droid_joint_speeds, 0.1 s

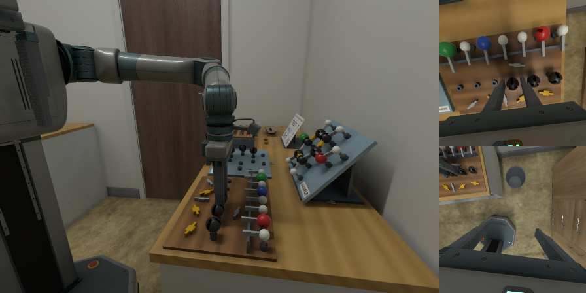R joints 122 41 -103 127 -66 83 -99, 453 -173 288, 0 0 -100, 0 -100 0, 128. L joints 86 34 -101 97 85 -78 78, 622 177 37, 0 0 -100, 26 -97 0, 43. Torso joints 656. Base. Camera 834 -285 337, -40 87 -29, 91 42 -2

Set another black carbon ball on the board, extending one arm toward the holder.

[0.00, 0.00, 0.00, 0.00, 0.00, 0.00, 0.00, 0.00, 0.00, 0.00, 0.00, 0.00, 0.00, 0.00, 0.00, 0.70, 0.000, 0.000, 0.000, 0.00]
